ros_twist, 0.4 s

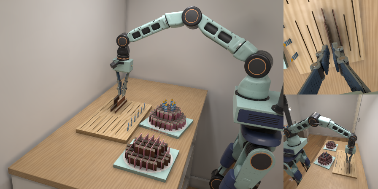R 673 -43 113, 1 -1 -100, 100 -3 1, 10. Base. Camera 212 1281 669, 24 -90 -37, -96 -28 6

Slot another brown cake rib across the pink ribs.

twist: {linear: {x: 0.001, y: 0.002, z: -0.032}, angular: {x: 0.01, y: 0.00, z: 0.01}}
gripper: {position: 0.010}
cmd_vel: {linear: {x: 0.000, y: 0.000}, angular: {z: 0.000}}
